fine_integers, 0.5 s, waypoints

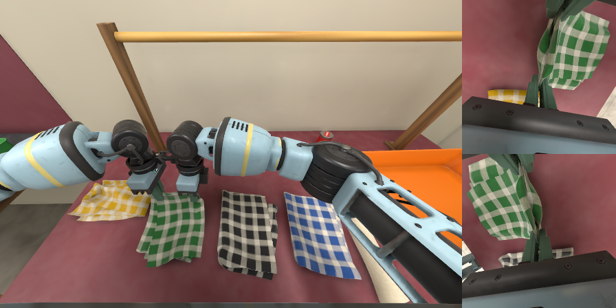R 443 114 879, -12 7 -99, 99 -2 -12, 4. L 447 221 879, -13 -6 -99, -99 3 13, 5. Base. Head 0 45. Camera 196 0 1310, 71 0 -70, 0 -100 0
44340,11448,87914,-21475,-21060,581,412,44686,22076,87939,20949,-21560,-787,475,0,0,0,14,7816

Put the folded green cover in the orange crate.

42482,8620,103792,-23877,-19676,-609,403,44791,19341,103999,19504,-23934,395,0,-2,-10,0,14,7819
